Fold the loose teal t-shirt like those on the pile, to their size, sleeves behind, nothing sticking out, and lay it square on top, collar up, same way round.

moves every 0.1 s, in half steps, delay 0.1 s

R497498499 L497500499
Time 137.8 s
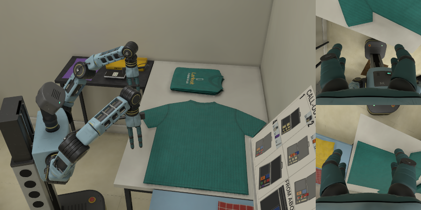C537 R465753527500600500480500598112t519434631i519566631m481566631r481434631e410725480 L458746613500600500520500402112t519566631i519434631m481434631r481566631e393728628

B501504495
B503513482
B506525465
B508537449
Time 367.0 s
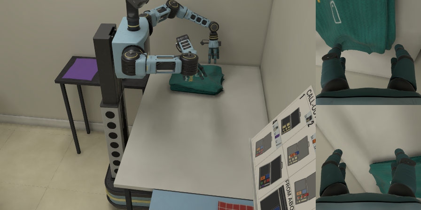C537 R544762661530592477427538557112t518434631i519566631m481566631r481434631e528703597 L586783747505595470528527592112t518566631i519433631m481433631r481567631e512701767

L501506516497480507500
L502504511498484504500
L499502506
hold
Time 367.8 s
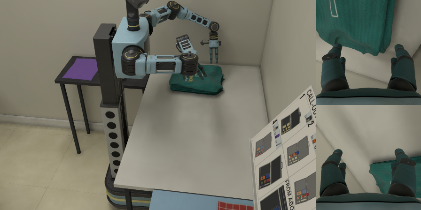C537 R544762661530592477427538557112t518434631i519566631m481566631r481434631e528703597 L587785751505595468514531594112t518566631i519433631m481433631r481567631e513702766

hold
L496500498
L496504498
L494510499498500501500
L497512499
L497512499
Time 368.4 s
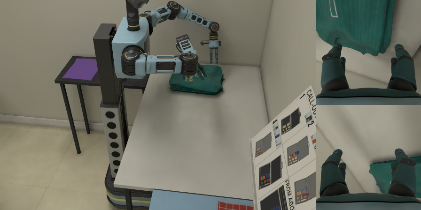C537 R544762661530592477427538557112t518434631i519566631m481566631r481434631e528703597 L587785751504595468514531594112t518566631i519433631m481433631r481567631e513702766

L497514499
L497512499
L494512499
L494512499
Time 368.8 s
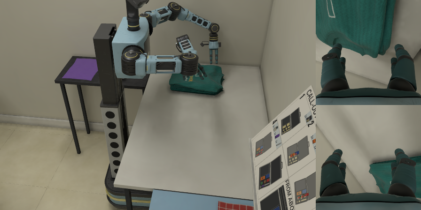C537 R544762661530592477427538557112t518434631i519566631m481566631r481434631e528703597 L587788751504594467514532594112t518566631i519433631m481433631r481567631e514704765

L494514499498500501500
L496514498
L497514499497500499500
L497514499
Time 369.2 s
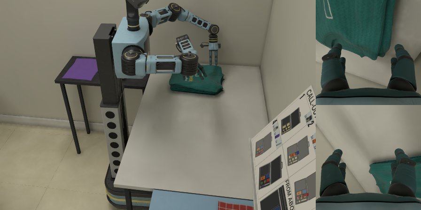C537 R544762661530592477427538557112t518434631i519566631m481566631r481434631e528703597 L586791751503594467513532594112t518566631i519433631m481433631r481567631e515705765

L497514499
L496512498
L496512498498500501500
L496512498
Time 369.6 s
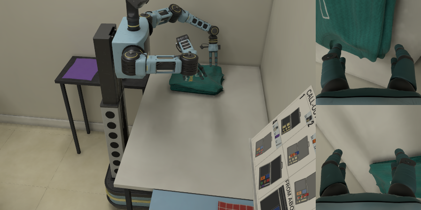C537 R544762661530592477427538557112t518434631i519566631m481566631r481434631e528703597 L586793752504594466514533593112t518566631i519433631m481433631r481567631e515707764

L496512498497500499500
L497514499
L497514499
L496512498497500499500
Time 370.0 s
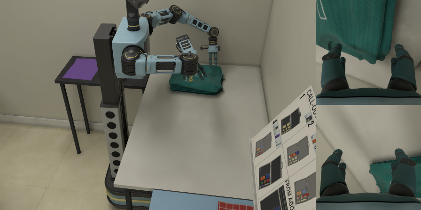C537 R544762661530592477427538557112t518434631i519566631m481566631r481434631e528703597 L586796752503594465514534593112t518566631i519433631m481433631r481567631e516708763

L496512498
L496514498
L498514497498500501500
L498514497
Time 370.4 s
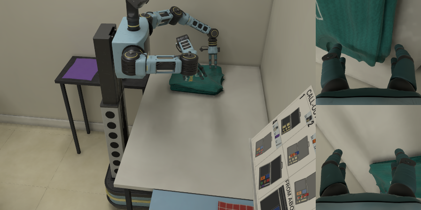C537 R544762661530592477427538557112t518434631i519566631m481566631r481434631e528703597 L586798752504593464513536593112t518566631i519433631m481433631r481567631e517710762

L496512498
L496512498
L496510498497500499500
L498508497
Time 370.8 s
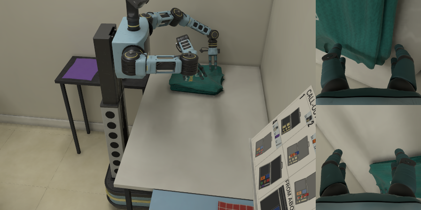C537 R544762661530592477427538557112t518434631i519566631m481566631r481434631e528703597 L586800752503593463513536592112t518566631i519433631m481433631r481567631e518712761

hold
hold
L496498498
hold
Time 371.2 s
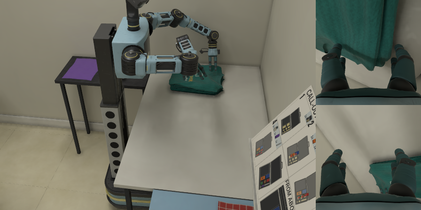C537 R544762661530592477427538557112t518434631i519566631m481566631r481434631e528703597 L586802751503592462513538592112t518566631i519433631m481433631r481567631e518713760

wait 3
L493496497
L492496496e500492500
L489496495
L488496493
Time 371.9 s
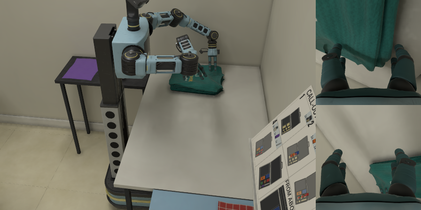C537 R544762661530592477427538557112t518434631i519566631m481566631r481434631e528704597 L585802751503592462513537592112t518566631i519433631m481433631r481567631e518713761

L487496492497500499500
L488494489496500501500
L489494488
L490494485494500502500
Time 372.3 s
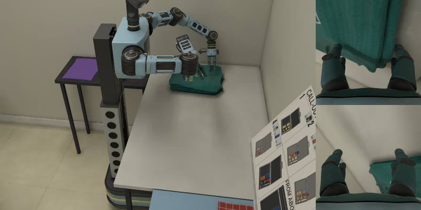C537 R544762661530592477427538557112t518434631i519566631m481566631r481434631e528704597 L584801750503592461513539591112t518566631i519433631m481433631r481567631e517711762

L492492484494500502500
L492492484493500500500
L494490484493500500500
L493490486
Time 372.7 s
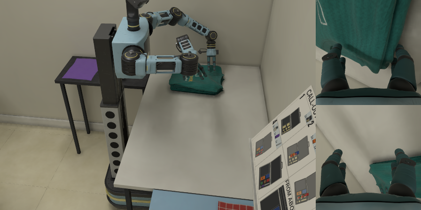C537 R544762661530592477427538557112t518434631i519566631m481566631r481434631e528704597 L583801748503590458513542590112t518566631i519433631m481433631r481567631e516711763

L494490487494500502500
L496490486494500502500
L496488486494500502500
L496488486493500500500
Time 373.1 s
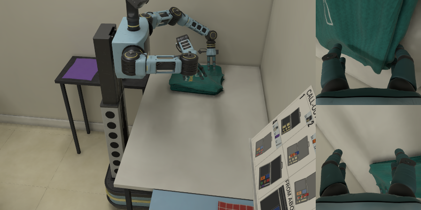C537 R544762661530592477427538557112t518434631i519566631m481566631r481434631e528704597 L583799746502589455513544589112t518566631i519433631m481433631r481567631e515711763

L497486488493500500500
L497486488493500500500
L497488488494500502500
L497490485494500502500
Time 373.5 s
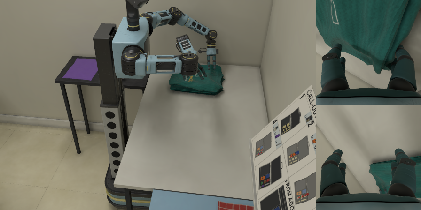C537 R544762661530592477427538557112t518434631i519566631m481566631r481434631e528704597 L583798744502587452513548587112t518566631i519433631m481433631r481567631e515711764

L497490485493500500500
L497490485491500501500
L497490485491500501500
L498492487
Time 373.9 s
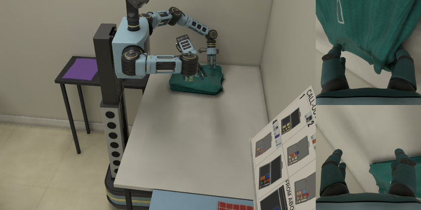C537 R544762661530592477427538557112t518434631i519566631m481566631r481434631e528704597 L582796742501586448512551585112t518567631i519433631m481433631r481567631e515711764

L498492487494500502500
L498494489496500501500
L499494491496500501500
L498496494t501499500
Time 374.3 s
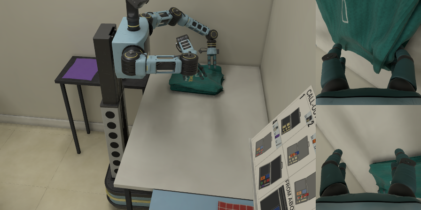C537 R544762661530592477427538557112t518434631i519566631m481566631r481434631e528704597 L583795740501583445512555583112t518567631i519433631m481433631r481567631e515712763

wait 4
L499498498
L498498501t500500499
L499500503502500499500
L499500506503500498500
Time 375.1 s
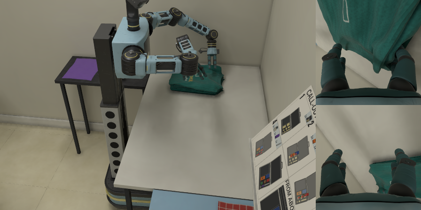C537 R544762661530592477427538557112t518434631i519566631m481566631r481434631e528704597 L583795740501583444512555582112t519566631i519433631m481433631r481567631e516712763

L499498510506500498500t500500501
L499498513508500497500
L501496516511500498500
L499496517511500498500
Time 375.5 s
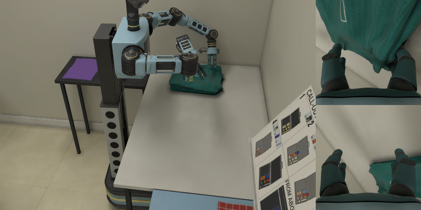C537 R544762661530592477427538557112t518434631i519566631m481566631r481434631e528704597 L583795742501584446512553584112t519566631i519433631m481433631r481567631e515712763

L499494517512500499500
L499494517512500499500
L500492514513500498500
L499490513512500497500
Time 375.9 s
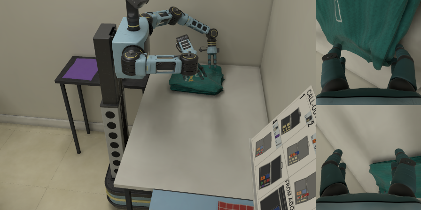C537 R544762661530592477427538557112t518434631i519566631m481566631r481434631e528704597 L584795745502587451513548587112t519566632i519433631m481433631r481567631e515710764

L499488510512500497500
L499484510511500498500
L501482509511500498500
L498480508509500499500
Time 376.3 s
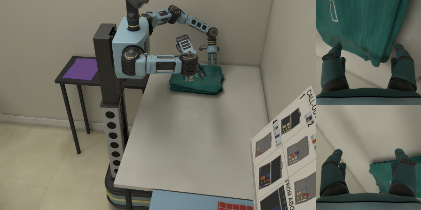C537 R544762661530592477427538557112t518434631i519566631m481566631r481434631e528704597 L584794747503590457513542590112t519566632i519433631m481433631r481567631e514708765

L499478506509500499500
L499476503509500499500
L499476503509500499500
L498476501507500500500
